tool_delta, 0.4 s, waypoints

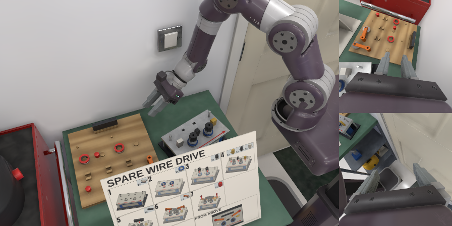R 679 696 861, -67 74 9, 23 9 97, 94. L -65 743 628, -65 69 -32, -46 -3 89, 33. Base. Camera 884, 0 77 63, 100 0 0

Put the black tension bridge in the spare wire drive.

R500500500500500500500 L566572609489502505499 B500500500
